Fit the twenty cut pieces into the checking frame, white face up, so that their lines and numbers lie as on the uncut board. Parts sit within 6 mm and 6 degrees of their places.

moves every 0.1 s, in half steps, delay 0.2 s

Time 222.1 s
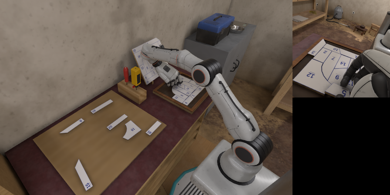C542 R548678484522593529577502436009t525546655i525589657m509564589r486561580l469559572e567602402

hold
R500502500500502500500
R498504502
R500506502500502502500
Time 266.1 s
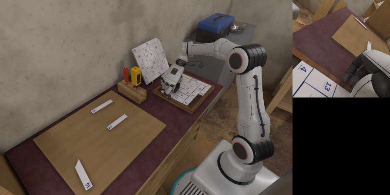C542 R543678454498600503434500425025t524534655i524599657m509562605r486557594l469556585e595579390

R433472423500502500500t500503500i500498499l501500500
R432480419500504500500t500507498i501493497m500500497r500501497l501500498
R432486417498504500500t500503500i500497500m499500500r499500500l501500500
R432488417t500503499i500496499m500500499r500500499l500500499
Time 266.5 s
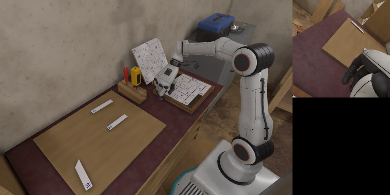C542 R531671440498600503433501425021t524537655i524596656m509562605r486557594l470556584e594574380

R432488419498504502500t500498501i500501501m500500502r500500501l500500501
R432490419500504502500t500501500i500497500m500500501
R430492417500504502500t501506498i501493498m500500496r500501497l501500497
R432492417498504502500t500500501i500501500m500501501r500500501l500500501
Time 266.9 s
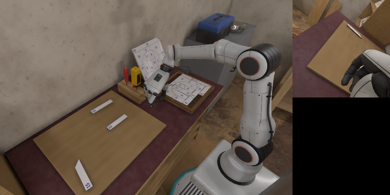C542 R516669422499600502431501427017t524539654i524593656m509561605r486557593l470556584e593571371

R432492419498504502500t500498501
R432492419i499504502
R432496419500504504500
R432498419500504504500l501500500
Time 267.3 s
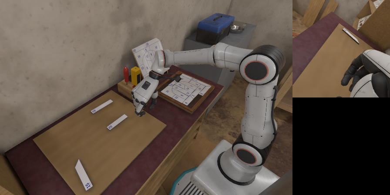C542 R501667404500600502429502429016t524540655i524593656m509562605r486557594l469556585e591569364

R430498419498504502500
R430498421498504502500
R430500421500504502500
R430502419500504504500
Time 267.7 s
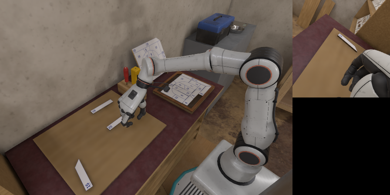C542 R486667386501600502428502431017t524540655i524594657m509562606r486557594l470556585e588569359

R430502419498504504500
R432506421498504504500
R429508423500504504500
R430510421500504502500
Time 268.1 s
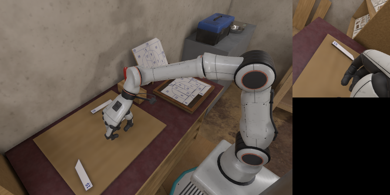C542 R470668368501600501426502433017t524540655i524594657m509562606r486557594l470556585e582570357

R429514423500504502500
R429516423498504504500
R429518425498504504500
R429522425
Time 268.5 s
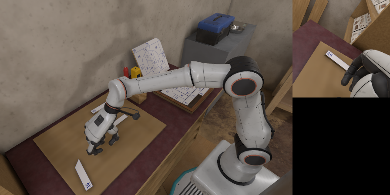C542 R455670351502600501424502435017t524540655i524594657m509562606r486557594l470556585e573574354

R431528427500504504500
R435530431
R452530448500502504500
R470528468
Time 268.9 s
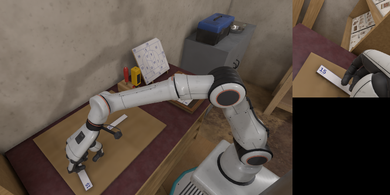C542 R439676334502600501422502437017t524540655i524594657m509562606r486557594l470556585e561580350

R487516487498502504500
hold
hold
hold
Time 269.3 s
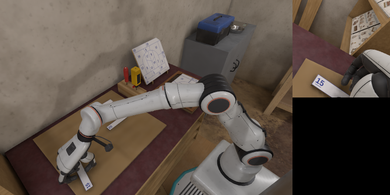C542 R433680328501600500422501438017t524540655i524594657m509562606r486557594l470556585e554585347

hold
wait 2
R504498502
hold
hold
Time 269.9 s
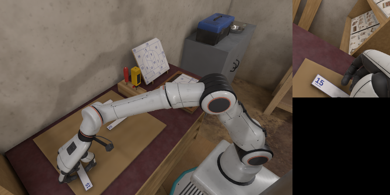C542 R433680328500600500421500438017t524540655i524594657m509562606r486557594l470556585e555585347

hold
R502504500
R500508500
R502510500
R502510498
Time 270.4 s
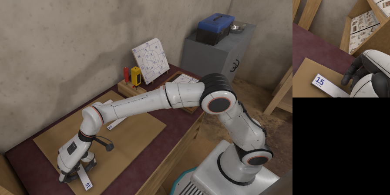C542 R433681328500600500421500438017t524540655i524594657m509562606r486557594l470556585e555585347

hold
hold
hold
Rt500506500i501494500
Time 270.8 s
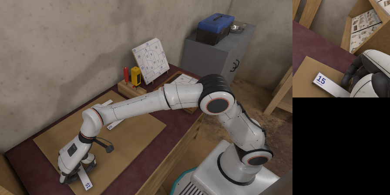C542 R433683328500600500421500438017t524540655i524594657m509562606r486557594l470556585e554585347

Rt500511500i501489500
R502500500t500502499i500497498m500500499r500500499l500500499
Rt501505497i501495496m500500496r500500496l500500496
Rt501510495i502491494m500499495l501500496
Rt501511496i502490496m500500495r500500496l501501496
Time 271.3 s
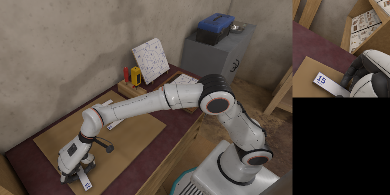C542 R433683328500600500421500438010t524544655i525589656m509562605r486557593l470556584e554585347

Rt501511496i502489496m500500495r500500496l501501496
Rt501512496m500500496r500500496
Rm500500496r500501496l500501497
Rt501512495m500500496r500501496l500501497
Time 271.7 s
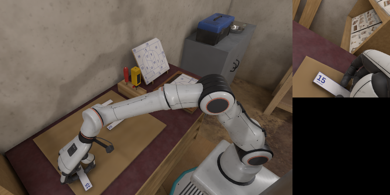C542 R433683328500600500421500438009t525545654i525589656m509562598r486557588l470557579e554585347

Rm500500496r500501496l500501497
R504488502m500500496r499501496l500501497
R506470504
R517446517500500500500m500501497r499502498l500501498
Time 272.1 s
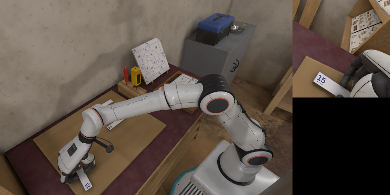C542 R433683328500600500421500438009t525545655i525589657m509562593r486558583l470558575e554585347

R533430537
R550432556500502500500
R563452571500506498500m500501499r500502499
R570472579500512498500
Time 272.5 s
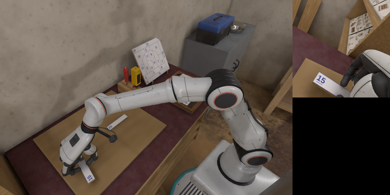C542 R438671334500600500421500438010t525545655i525589657m509563589r486560580l469559573e559581349

R574484584500518498500
R576490586500522498500
R574496586500522498500
R574500586500522498500
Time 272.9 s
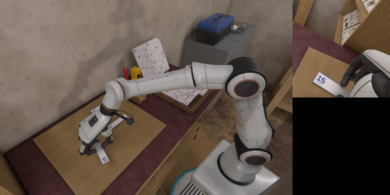C542 R452666351499600500415499447010t525545655i525589657m509564589r486561580l469559572e573573352

R574502586500522496500
R574502588502522496500
R572502587502522498500
R572500587502522498500
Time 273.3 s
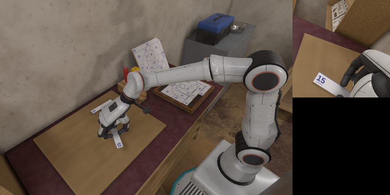C542 R468666369500600499408499462010t525545655i525589657m509564589r486561580l469559572e586569353

R570498587500522498500
R570498587500522498500
R570498589502522496500
R568496589502522496500
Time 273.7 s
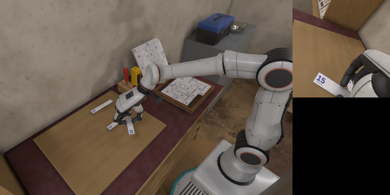C542 R482666389499600498402499478010t525545655i525589657m509564589r486561580l469559572e596566352

R568494589502522498500
R568494591502522498500
R566494591502522498500
R565496593500522498500
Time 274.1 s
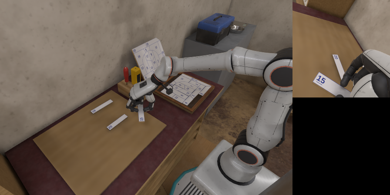C542 R497665408499600498400499494010t525545655i525589657m509564589r486561580l469559572e602565352

R565496593500522498500
R563496593502522496500
R561496595502522496500
R561498595502522498500
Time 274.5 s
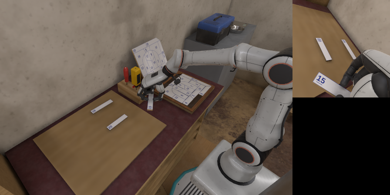C542 R510664428499600498401499511010t525545655i525589657m509564589r486561580l469559572e603565353

R561500595502522498500
R561502593502522498500
R559504595502522498500
R559508595502522498500
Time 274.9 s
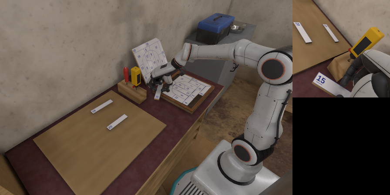C542 R523664448500600498404500527010t525545655i525589657m509564589r486561580l469559572e603566359

R559510595502522498500
R559510597502524500500
R557512596502524500500
R557516596502522498500
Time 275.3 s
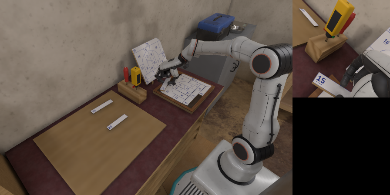C542 R535666469500600498409501542010t525545655i525589657m509564589r486561580l469559572e602568368

R555518596502522498500
R555522594502524500500
R553526592502524500500
R545530577504518498500
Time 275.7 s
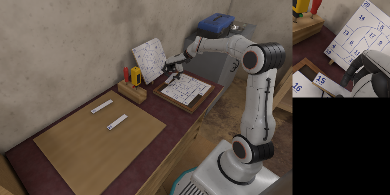C542 R547669489499600497418501557010t525545655i525589657m509564589r486561580l469559572e602573380

R532530554504508498500
R518522529
R507510513
hold
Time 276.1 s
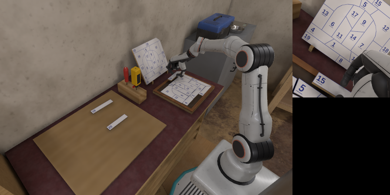C542 R555676504499600497424501565010t525545655i525589657m509564589r486561580l469559572e602579391

hold
hold
hold
hold
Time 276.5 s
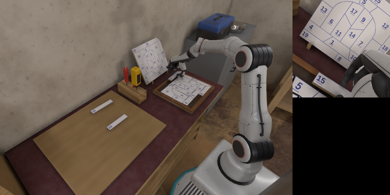C542 R556676505499600498424501565010t525545655i525589657m509564589r486561580l469559572e602579392

R500496496
hold
R500498496
hold
R500498498
hold
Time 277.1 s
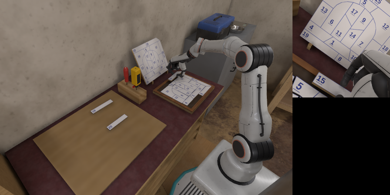C542 R556676505499600498424500565010t525545655i525589657m509564589r486561580l469559572e602579392

R502502498500502502500
R504508498498504504500
R504508498
R502506498
R500504498
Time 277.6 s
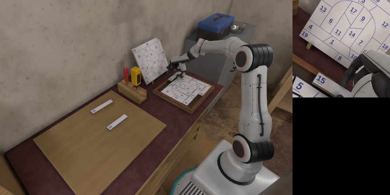C542 R556678505498600497425500566010t525545655i525589657m509564589r486561580l469559572e603579392

R500506496
R502502494
R502500494
R502500496
